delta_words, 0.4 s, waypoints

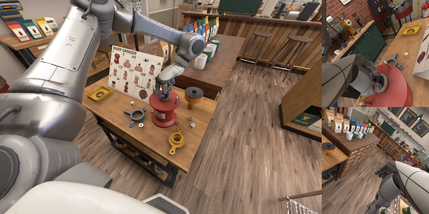R 499 102 75, 0 100 0, 42 0 91, 104, tips 9 -10 133, 25 112 135, 7 113 135, -11 113 131. L 19 357 447, 1 100 -1, 89 -1 45, 16, tips 16 -34 134, 26 -67 135, 5 -66 135, -11 -47 60. Base. Head 25 45. Camera 547, 0 71 70, 100 0 0

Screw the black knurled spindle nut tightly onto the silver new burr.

R right 0 tipaway 0 L right 0 tipaway 1 cw 54 close 14t503468486i497516494m500517492r500501500 B500500500
